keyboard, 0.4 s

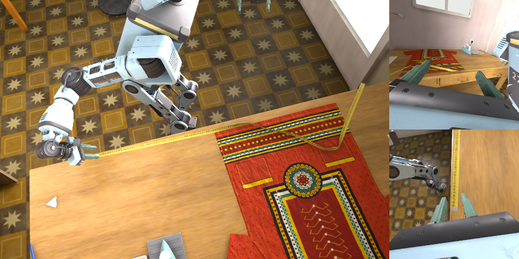R -503 1269 574, 58 77 27, 42 0 -91, 34. L 196 1030 1123, -9 7 -99, -99 12 9, 110. Camera 1319, -5 88 47, 100 6 0

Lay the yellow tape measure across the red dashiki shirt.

R> a2 f2 w2
